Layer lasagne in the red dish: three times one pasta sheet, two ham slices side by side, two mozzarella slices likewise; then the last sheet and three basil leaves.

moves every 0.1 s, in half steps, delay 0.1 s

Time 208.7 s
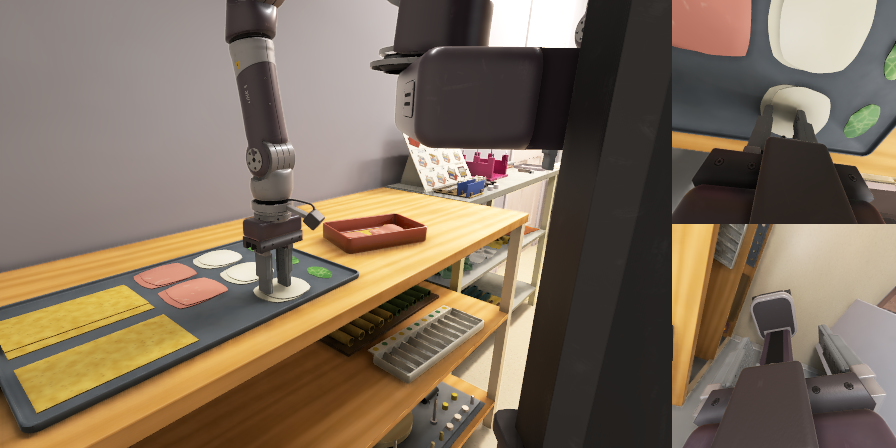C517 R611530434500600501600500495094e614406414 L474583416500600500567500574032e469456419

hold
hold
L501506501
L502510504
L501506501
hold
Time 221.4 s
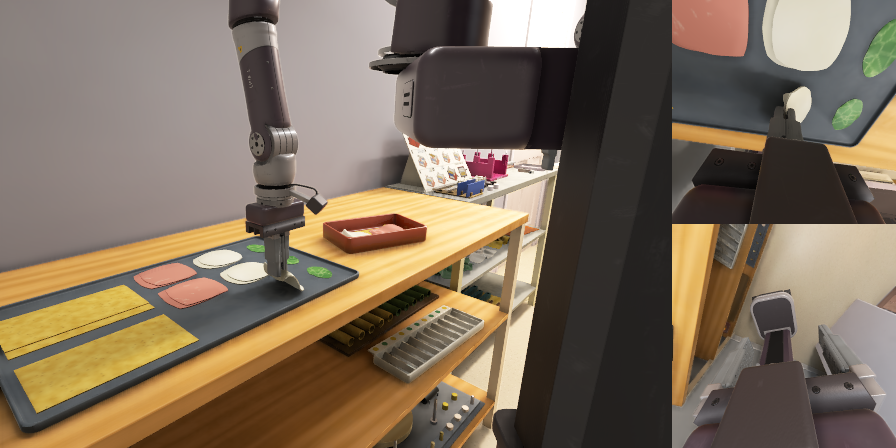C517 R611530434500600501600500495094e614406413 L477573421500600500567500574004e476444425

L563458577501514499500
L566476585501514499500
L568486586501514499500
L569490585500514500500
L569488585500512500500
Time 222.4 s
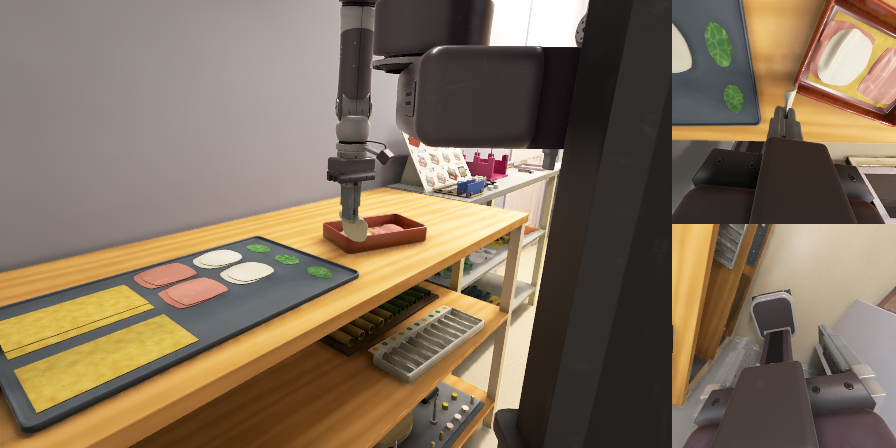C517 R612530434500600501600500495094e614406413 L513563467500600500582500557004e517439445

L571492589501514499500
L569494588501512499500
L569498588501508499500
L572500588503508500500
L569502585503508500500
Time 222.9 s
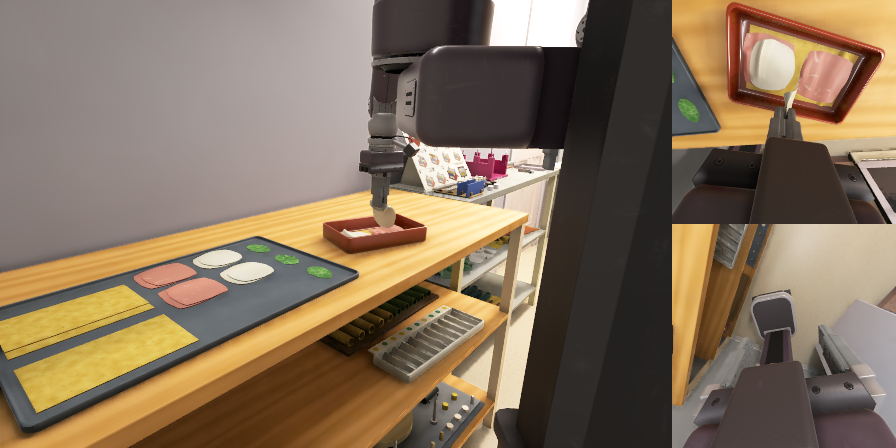C517 R612530434500600501600500495094e614406413 L532562491500600499587501549004e531450450

L557502572501508499500
L543500554501506499500
L523498528
L507498507
hold
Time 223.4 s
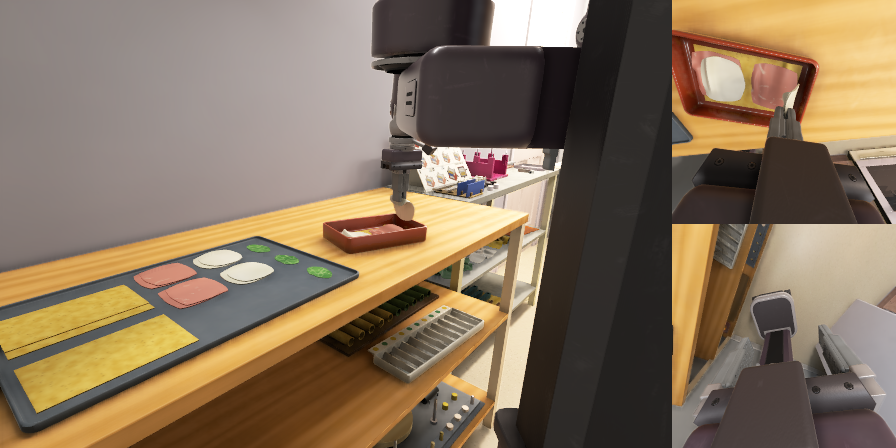C517 R612530434500600501600500495094e614406413 L543563505500600500589500545004e536461451

hold
hold
hold
L500498500
hold
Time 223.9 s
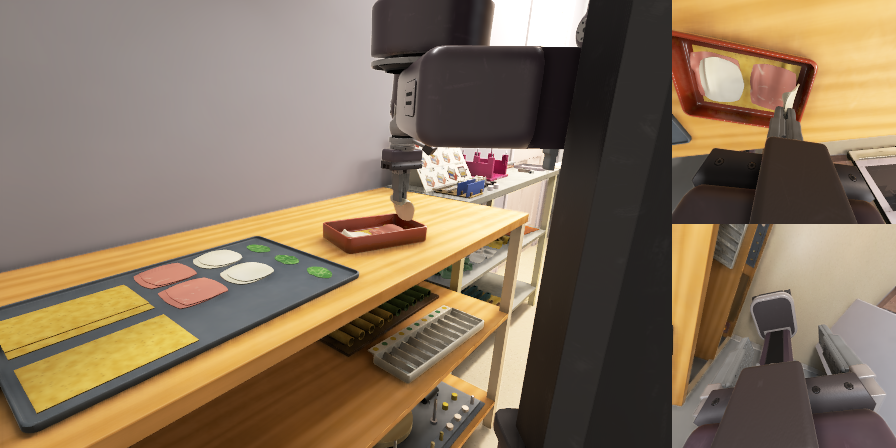C517 R612530434500600501600500495094e614406413 L543563505500600500589500545004e536461451

L499498499
hold
hold
hold
L493522493
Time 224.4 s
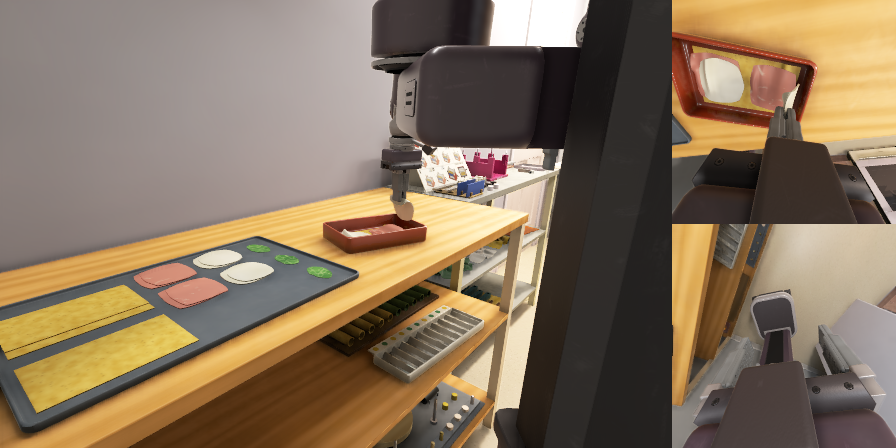C517 R612530434500600501600500495094e614406413 L543563505500600500589500545004e536461451

L484546488500502500500
L476548484
L474538485
L472534483
L471532482
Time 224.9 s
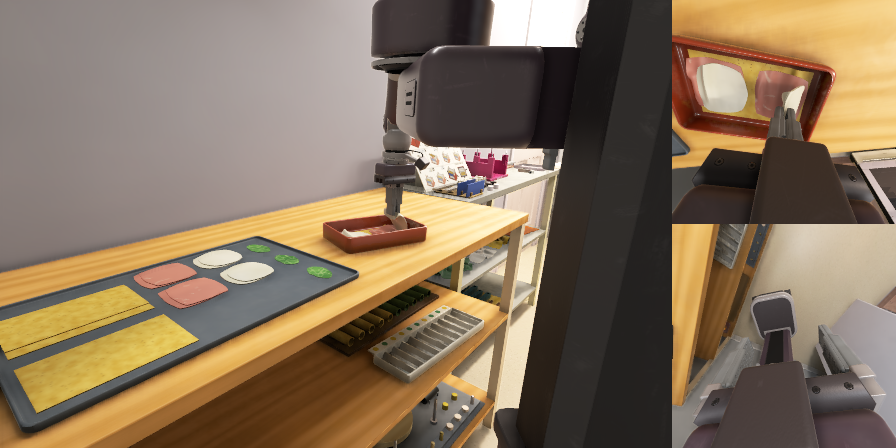C517 R612530434500600501600500495094e614406413 L538573502500600500589500545004e532469452

L476528484
L485526490
L497526497
L509522502503500500512
L507512501
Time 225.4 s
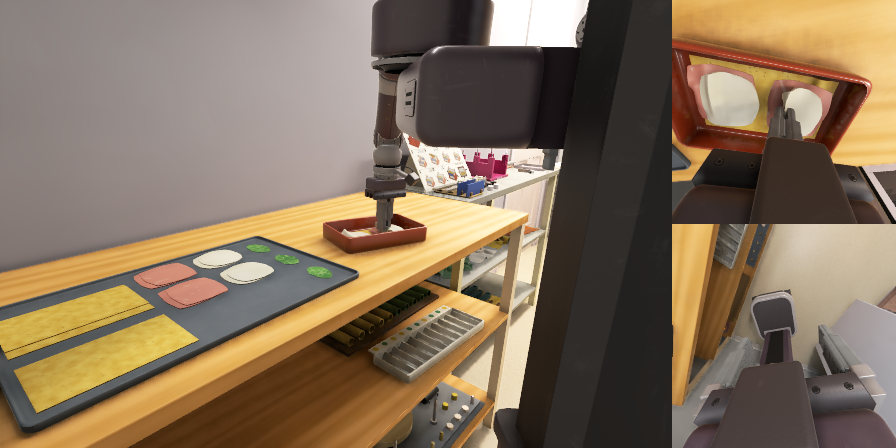C517 R612530434500600501600500495094e614406413 L534582501500600500589500545013e531475451

L500502497500500500519
hold
L497496497
hold
hold
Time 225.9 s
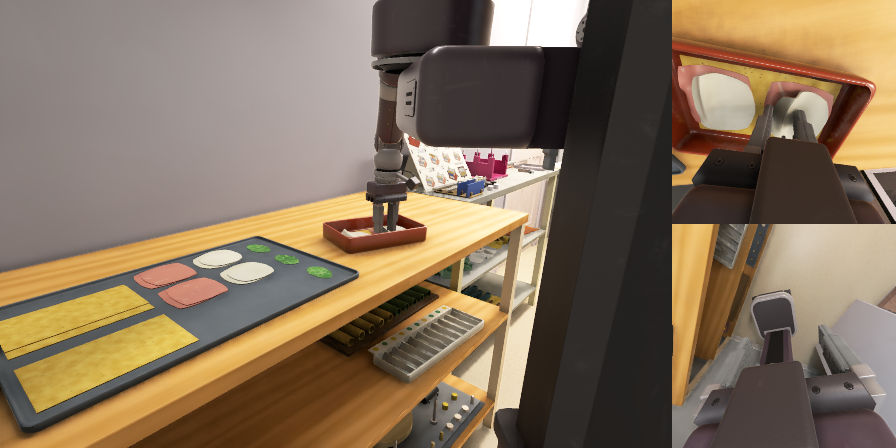C517 R612530434500600501600500495094e614406413 L534583501500600500589500545032e530476451

L500498497
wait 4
L501498496
hold
hold
hold
L500466497
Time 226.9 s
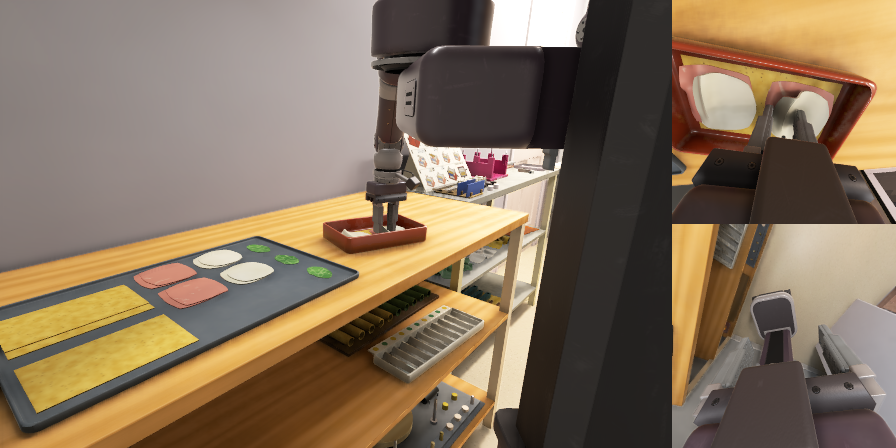C517 R612530434500600501600500495094e614406413 L534582500500600500589500545032e530476451

L495436493
L481428473500498500500
L463440448500496500500
L445464430500494500500
L432488416500492500500
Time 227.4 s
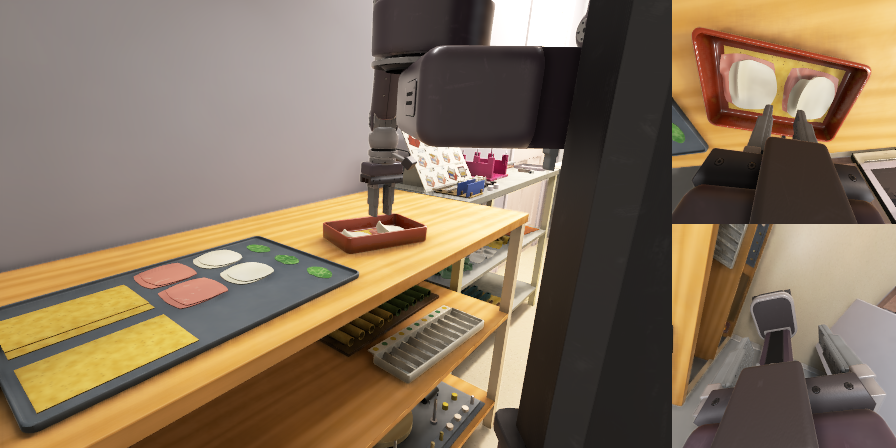C517 R612530434500600501600500495094e614406413 L526568491500600501588499547032e526454450

L429498411497492500500
L431500412497492500500
L431502412499492501500
L432502411499492501500
L432500411499492501500
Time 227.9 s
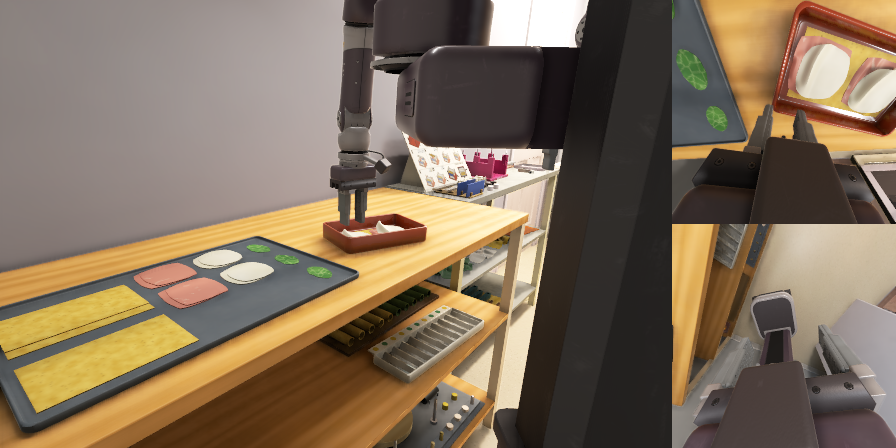C517 R612530434500600501600500495094e614406413 L507569468500600501584499554032e511445445

L432500411500492500500
L432502411500492500500
L432502411499492501500
Re499500501 L432500411499490501500e433498446
L432502411500490500500
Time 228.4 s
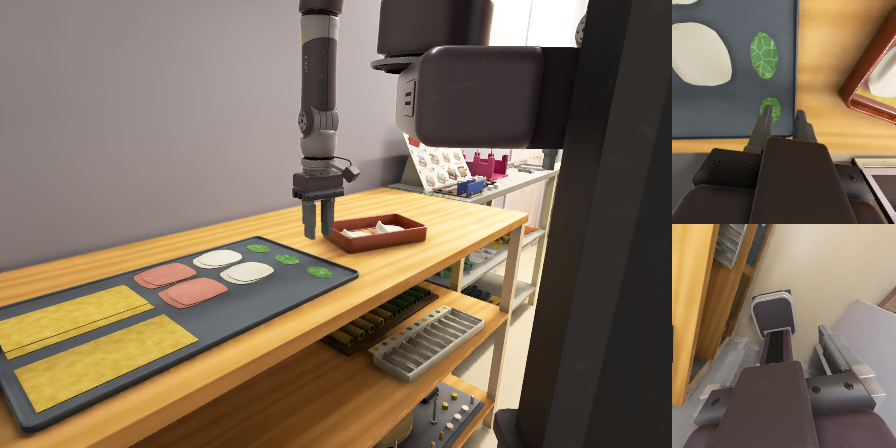C517 R612530434500600501600500495094e614406413 L486570443500600501579500561032e493443435

L433502409500492500500
L435500411500492497500
L432500414500492500500
L431502415500492500500
L431500415499492501500
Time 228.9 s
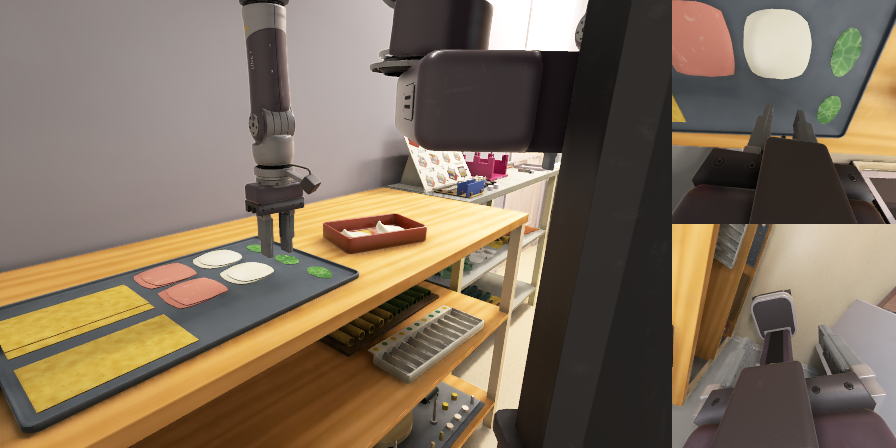C517 R611530434500600501600500495094e614406413 L468571419501600501575499567032e472443417

L432500414499492501500
L431500415499492501500
L428502415499492501500
L428506415500490500500
L428514415500490500500
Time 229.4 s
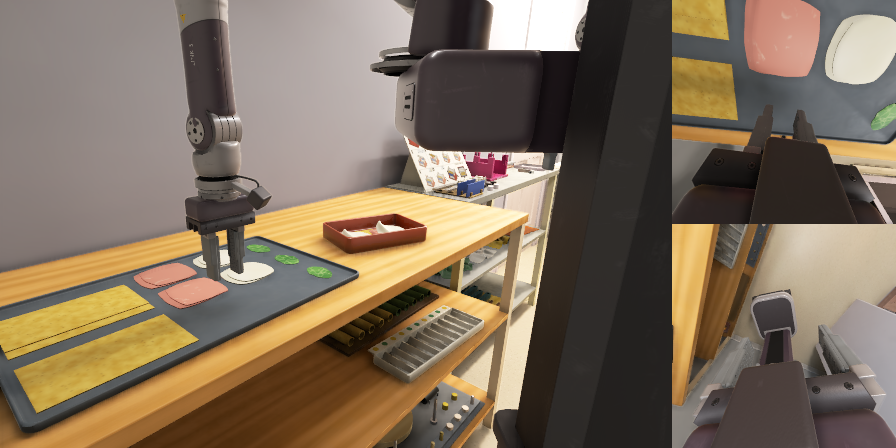C517 R612530434500600501600500495094e614406413 L451572398500600501570499572032e458445395

L430528419500494500500
L434540426
L448544444
L464540463
L478524480
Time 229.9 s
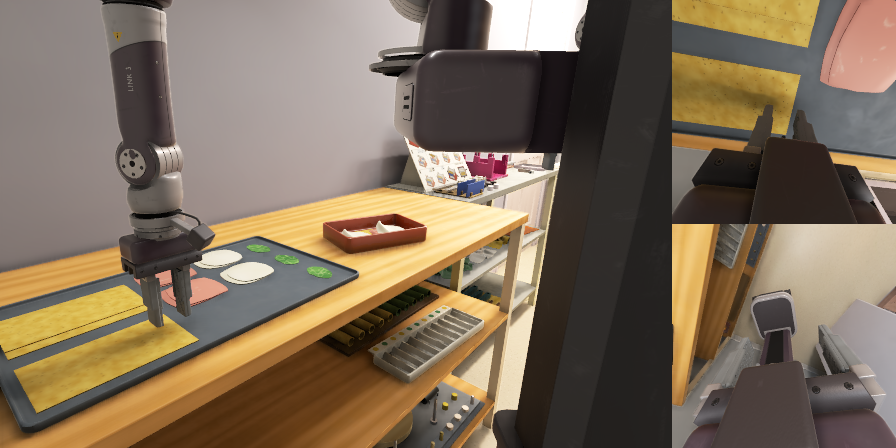C517 R611530434500600501600500495094e614406413 L437583381501600500568500574032e448456379

hold
hold
hold
hold
hold
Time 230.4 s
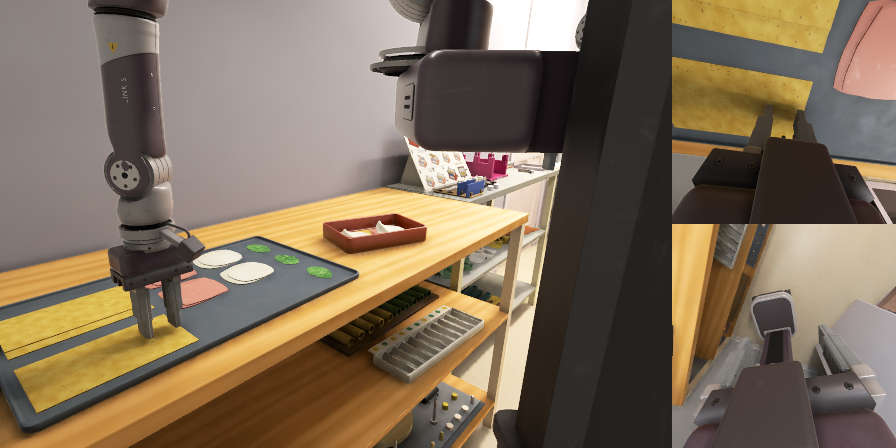C517 R612530434500600501600500495094e614406413 L436584380500600500568500574032e448457379

L501500501
hold
hold
hold
L504504498
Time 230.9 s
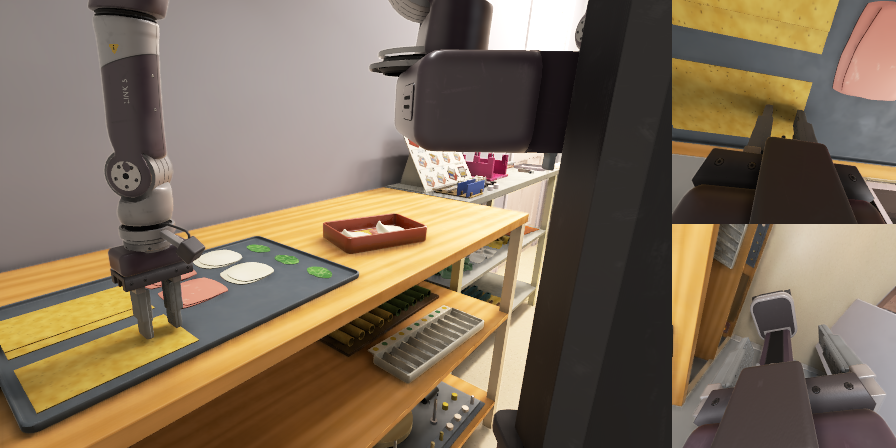C517 R612530434500600501600500495094e614406413 L436584380500600500568500574032e448458379

L504510498500498500500
L504508498
hold
hold
hold
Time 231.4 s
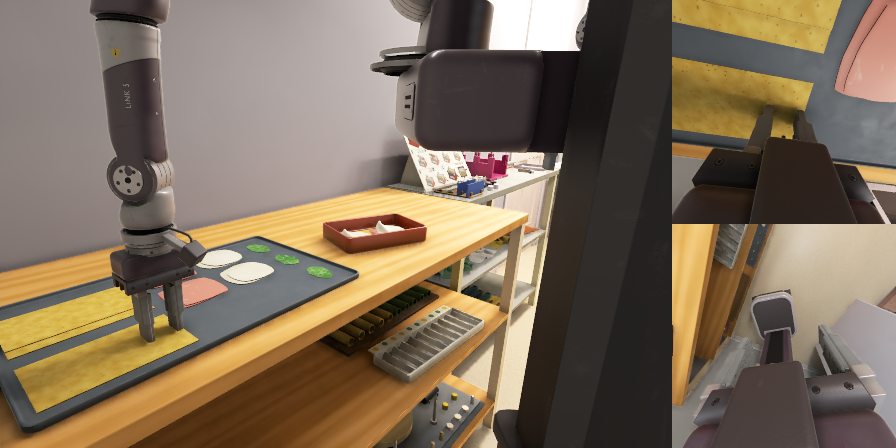C517 R612530434500600501600500495094e614406413 L436585380500600500567500574032e448459379

L501502499500500500490
L501504499500500500490
L501504499501500499490
L501504499
L503504497500500500503
hold
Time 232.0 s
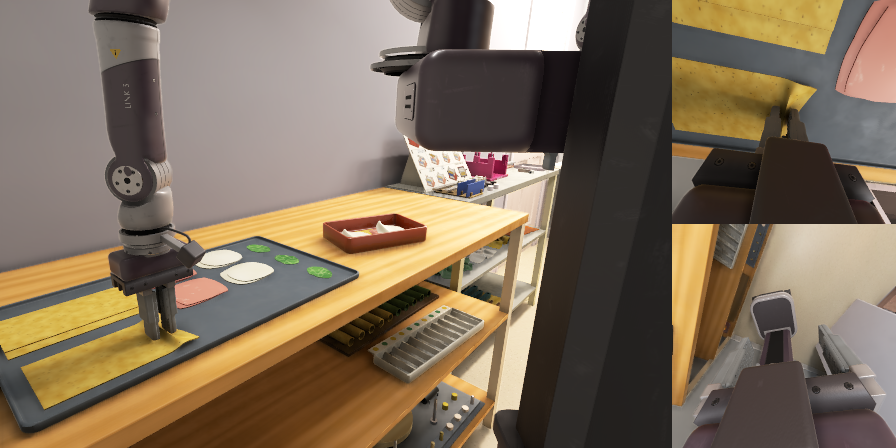C517 R612530434500600501600500495094e614406413 L436585380500600500567500574014e448459378

L501504499500500500492
hold
L501504496501500499494
hold
L501504499500500500500
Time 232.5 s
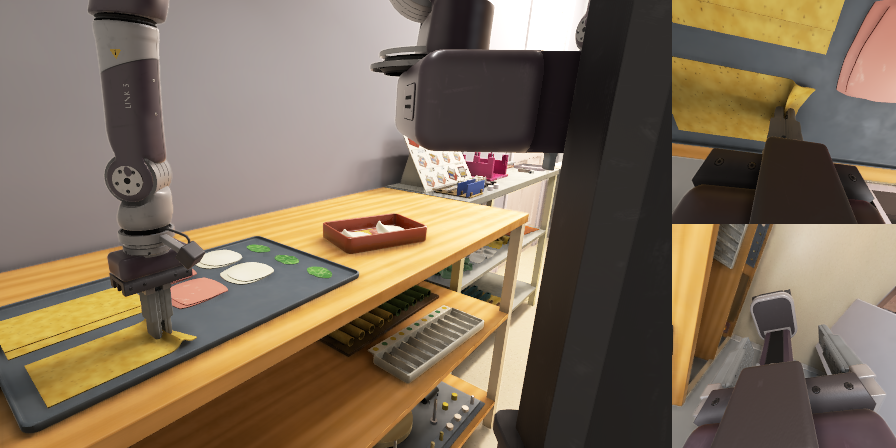C517 R612530434500600501600500495094e614406413 L436585380500600501567499574004e448459378

hold
hold
L503472500
L504440501
L506412502
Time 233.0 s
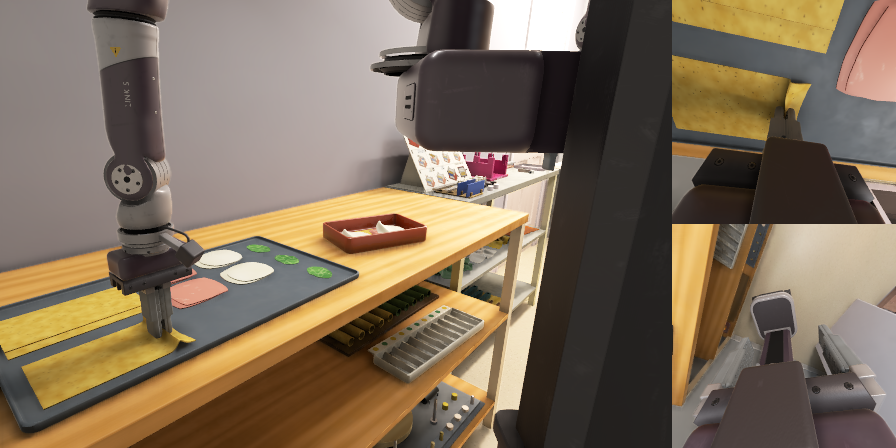C517 R611530434500600501600500495094e614406413 L436579380500600501567500574004e449453378

L507398504
L507392504
L509392508
L515396519
L525404535
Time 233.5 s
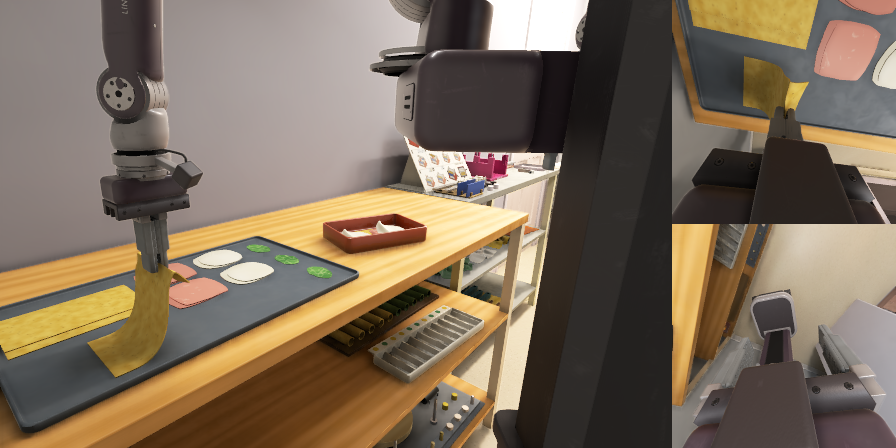C517 R612530434500600501600500495094e614406413 L438551382499600501567500574004e458427379

L539426556500506497500
L550448573500510497500
L558468583500512500500
L559482587500512500500
L561490588501510499500
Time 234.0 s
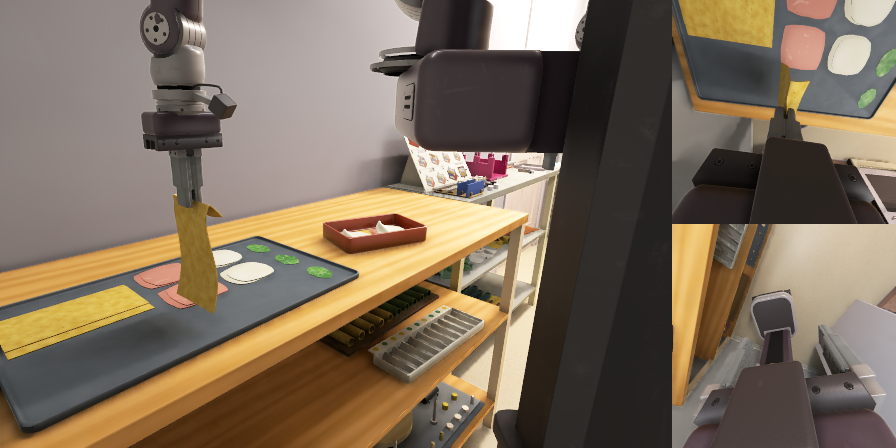C517 R612530434500600501600500495094e614406413 L449539399499600500572501569004e470415394

L561492588501510499500
L562490587501510499500
L562490587501510499500
L562490590501512499500
L561490588501512499500
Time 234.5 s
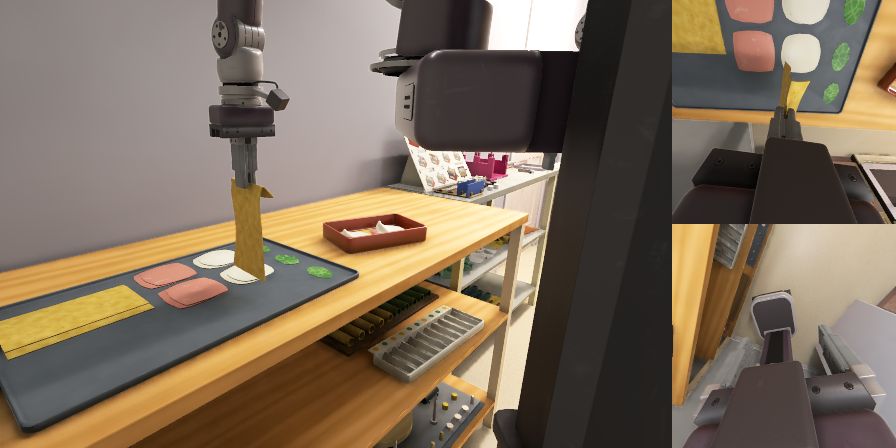C517 R612530434500600501600500495094e614406413 L466537426500600500579501561004e483413411

L561490588501510499500
L562490590503510500500
L561490588503510500500
L562490587501510499500
L562490587501512499500
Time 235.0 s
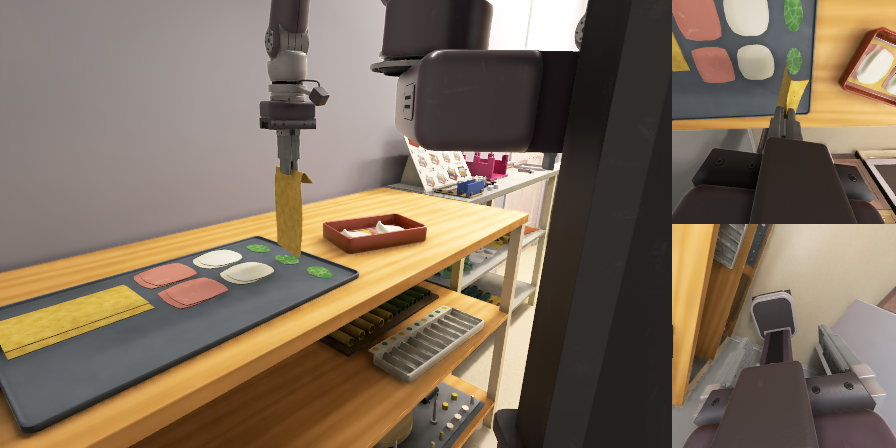C517 R612530434500600501600500495094e614406413 L481535448499600500584501554004e497414425

L561492588501514499500
L562494590501510499500
L562496590501506499500
L561500588
L558502586503504500500
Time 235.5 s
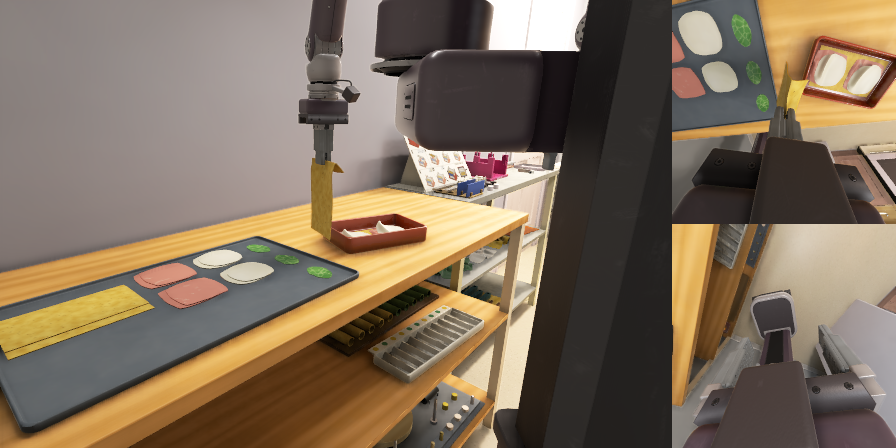C517 R612530434500600501600500495094e614406413 L497534472500600499588501547004e509420435

L550502571503504500500
L539500553501504499500
L523500528
L508498509
hold
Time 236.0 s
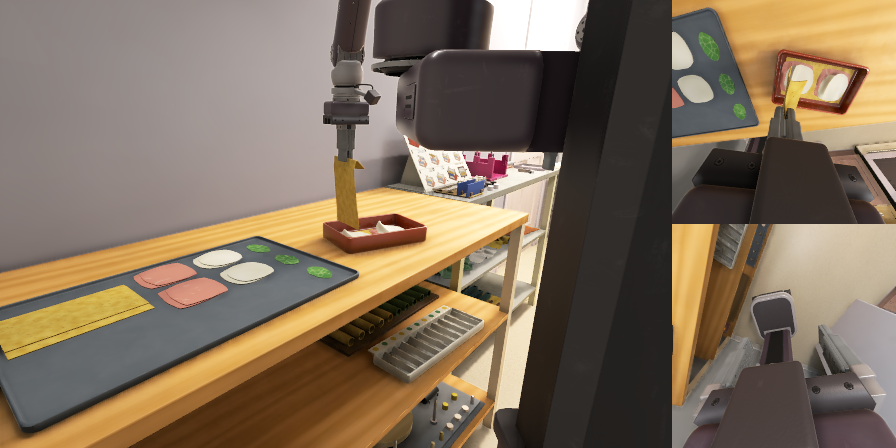C517 R612530434500600501600500495094e614406413 L507535487500600499589500545004e514426440

hold
hold
hold
hold
L503498497
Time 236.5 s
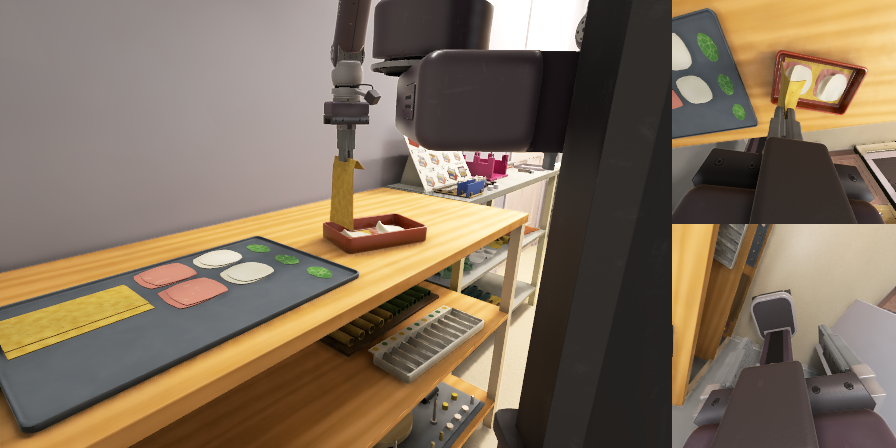C517 R612530434500600501600500495094e614406413 L507535487500600500589500545004e514426440

hold
hold
hold
L507520501
L516544506
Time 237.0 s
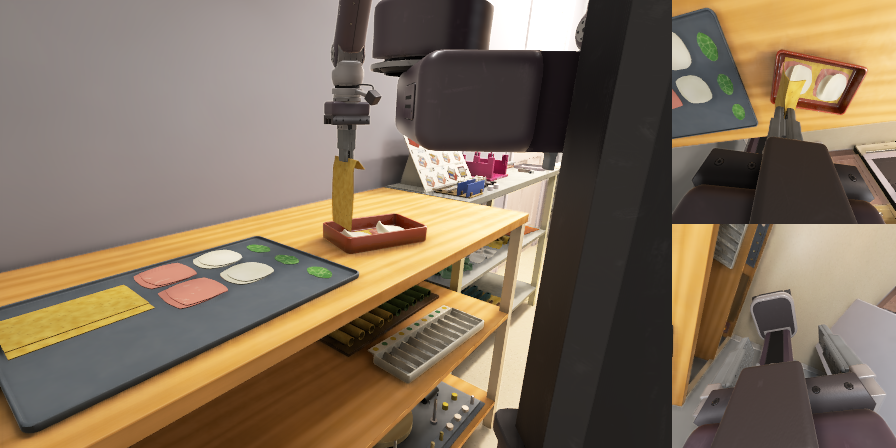C517 R612530434500600501600500495094e614406413 L507537487500600500589500545004e514427441

L529554512
L539554519
L550554522
L553552525
L555552525
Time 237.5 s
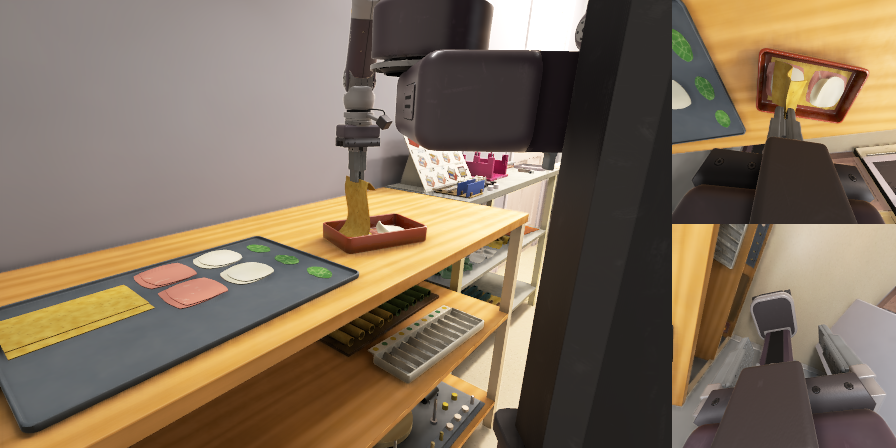C517 R612530434500600501600500495094e614406413 L517551492500600499589500545004e521441448

L555552525
L557552526
L557552526503500500500
L557552526
L554552526
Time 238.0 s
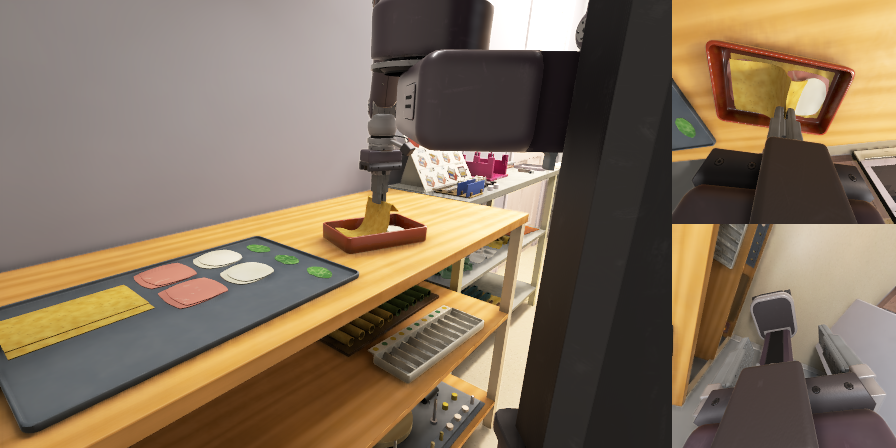C517 R612530434500600501600500495094e614406413 L532565499500600500589500545004e530459452

L548548524
L539542519
L520536507
L500530497
L490526494
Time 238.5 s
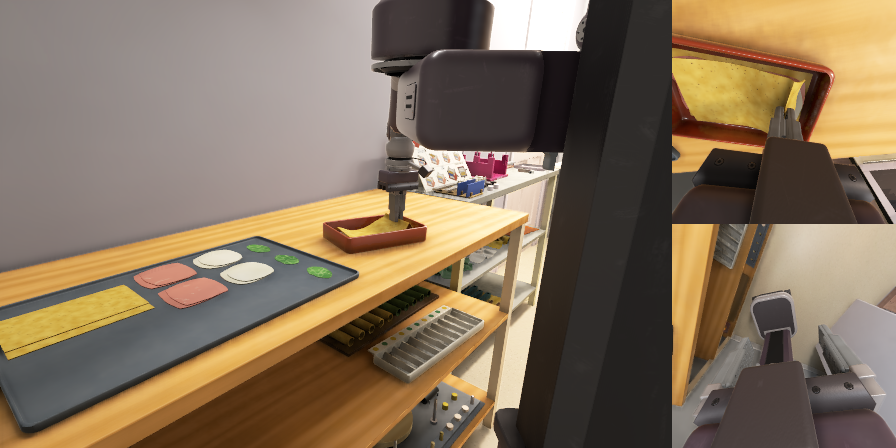C517 R612530434500600501600500495094e614406413 L541578504500600500589500545004e535476451

L488526492500500500512
L494514498
L501504499501500499526
hold
L504498498
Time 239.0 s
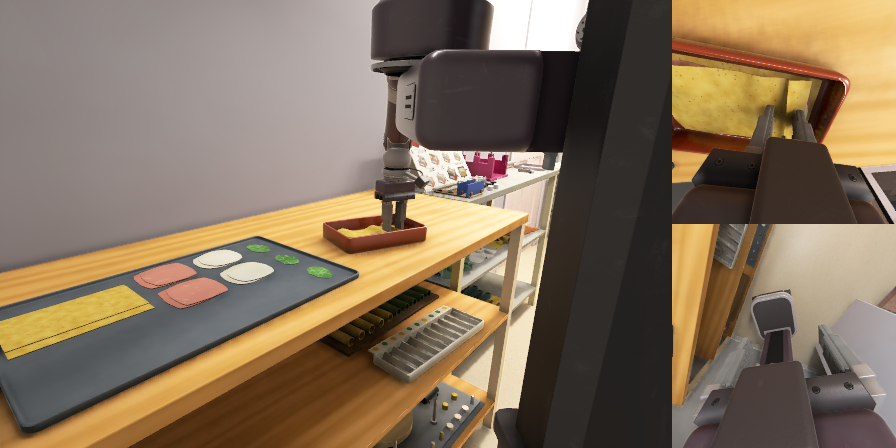C517 R612530434500600501600500495094e614406413 L540582503501600500589499545032e534479451

hold
hold
hold
L500466497
L497436495
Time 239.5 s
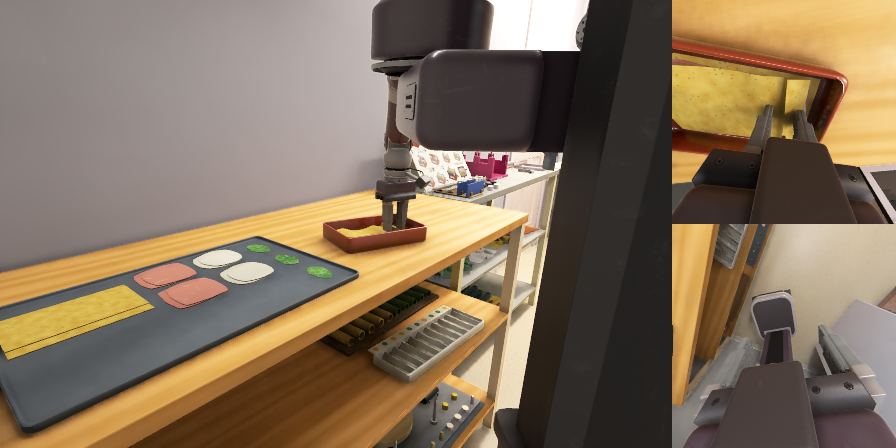C517 R612530434500600501600500495094e614406413 L540578504501600501589499545032e534476451

L477430477500498500500
L453440456499494501500
L433464440499492501500
L422488431499492501500
L419498426500492500500
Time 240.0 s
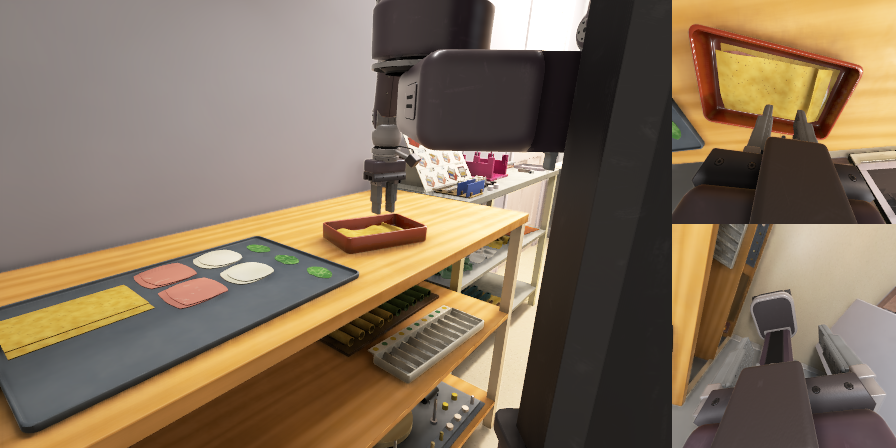C517 R612530434500600501600500495094e614406413 L525568490500600501587499550032e526454451

L419500426499492499500
L419500426497490500500
Re501500499 L419500428499490501500e439476491
L420500427499492501500
L419502426499492501500
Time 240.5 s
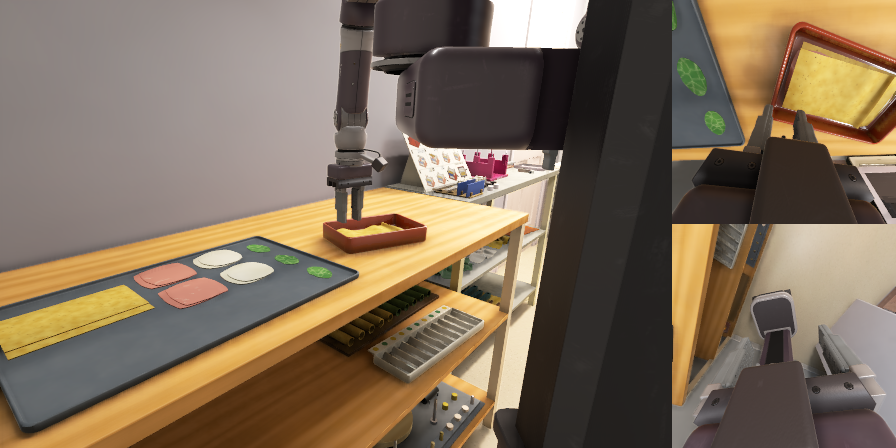C517 R612530434500600501600500495094e614406413 L502569471501600500582499557032e509446447

L419502426499490501500
L420500427500490500500
L420500427500492500500
L420500427499492501500
L419502426499490501500
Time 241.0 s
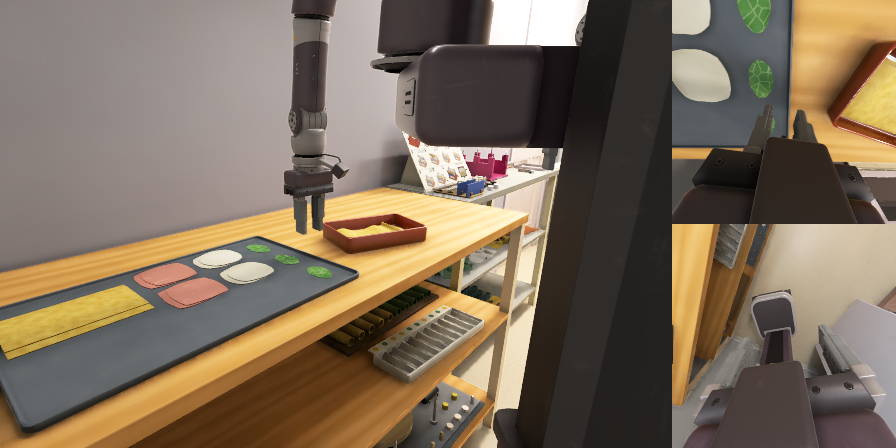C517 R612530434500600501600500495094e614406413 L480570452501600500577499564032e490444439

L418500427499490501500
L419500428500492500500
L420500427500492500500
L420502424500490503500
L422504426500490503500
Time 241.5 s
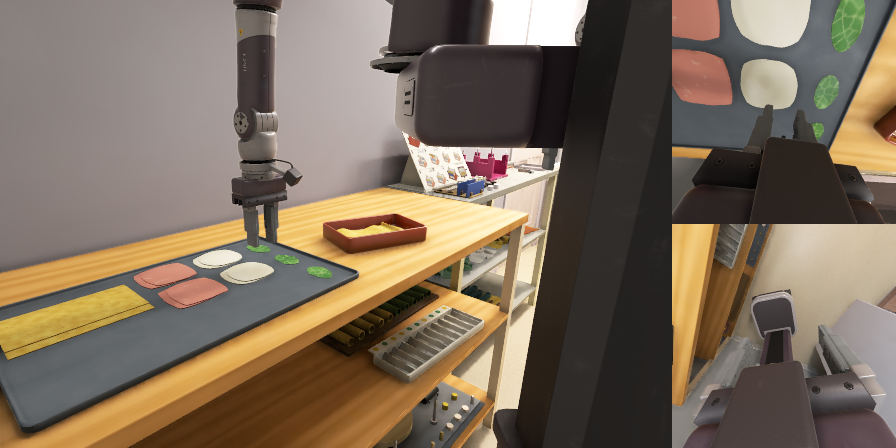C517 R611530434500600501600500495094e614406413 L460570435501600501572499569032e471445423

L420508427499490501500
L421516430499490501500
L424530432
L431542436500498500500
L446546450
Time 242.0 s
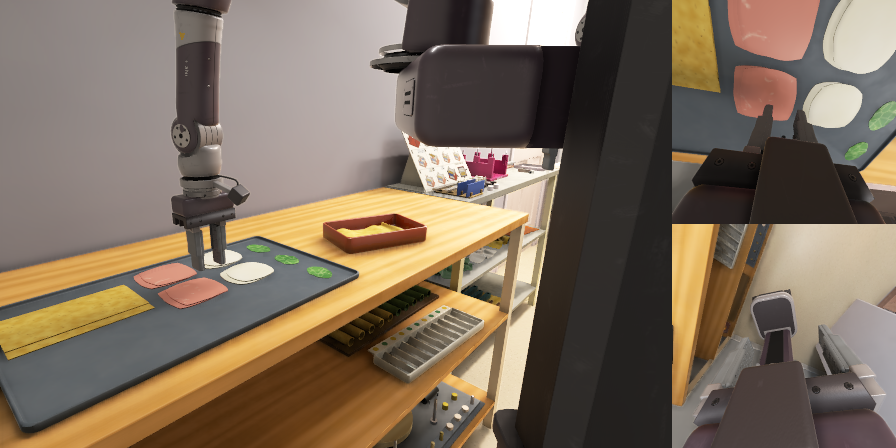C517 R611530434500600501600500495094e614406413 L438578415501600501567499574032e457453407

L464542465
L483524483
hold
hold
hold
